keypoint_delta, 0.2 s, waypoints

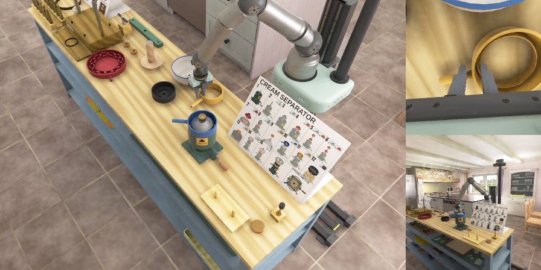R -9 1207 1170, 0 100 0, 88 0 48, 23. Base. Camera 2049, 0 80 60, 100 0 0

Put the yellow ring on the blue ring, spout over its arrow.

R500500500520501511480501489 B500500500
